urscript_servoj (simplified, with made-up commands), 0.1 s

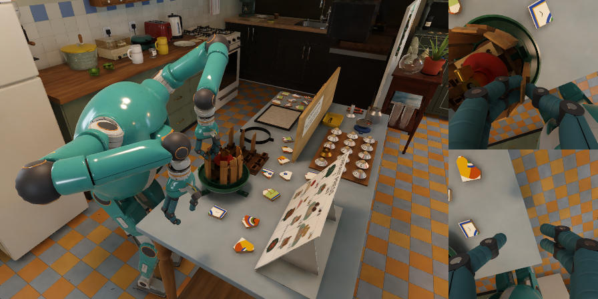R joints 92 105 -60 123 -71 91 -16, 375 -356 185, 1 0 -100, -52 -86 0, 45, tips 0 -32 145, 12 31 147, -12 31 147. L joints 144 34 -100 105 -58 69 -46, 361 -55 181, 3 3 -100, -72 -69 -4, 0, tips 0 9 144, 12 -8 146, -12 -8 146. Torso joints 436. Base. Camera 622 -883 803, -19 80 -57, 97 24 1
right: servoj([1.6095, 1.8256, -1.0499, 2.1490, -1.2408, 1.5851, -0.2757])
right: rq_move(163)
right: set_thumb([0.000, -0.032, 0.145])
right: set_index([0.012, 0.031, 0.147])
right: set_middle([-0.012, 0.031, 0.147])
left: servoj([2.5186, 0.5911, -1.7367, 1.8397, -1.0060, 1.1978, -0.8050])
left: rq_move(255)
left: set_thumb([0.000, 0.009, 0.144])
left: set_index([0.012, -0.008, 0.146])
left: set_middle([-0.012, -0.008, 0.146])
set_torso([0.436])
set_base([0.000, 0.000, 0.0000])

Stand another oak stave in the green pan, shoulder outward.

right: rq_move(164)
right: set_thumb([0.000, -0.031, 0.145])
left: servoj([2.5067, 0.5836, -1.7453, 1.8474, -1.0224, 1.1809, -0.7945])
left: set_thumb([0.000, -0.014, 0.131])
left: set_index([0.012, 0.009, 0.137])
left: set_middle([-0.012, 0.009, 0.137])
